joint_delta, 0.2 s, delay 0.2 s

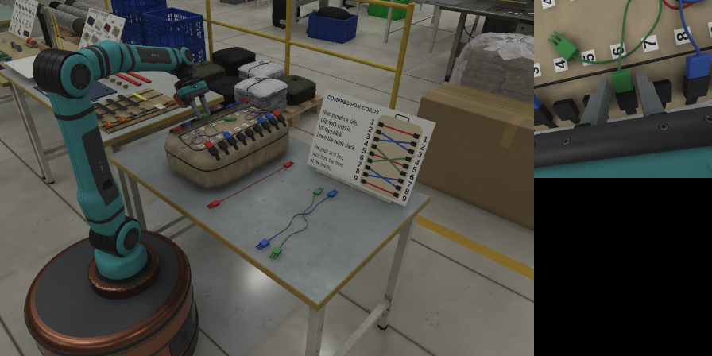R joints -43 -7 115 -29 85 -64, 480 238 179, 19 -49 -85, -92 -38 1, 34. Camera 106 -1217 884, 34 75 -56, 91 -41 0

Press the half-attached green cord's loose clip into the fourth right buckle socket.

R510495457528523424500
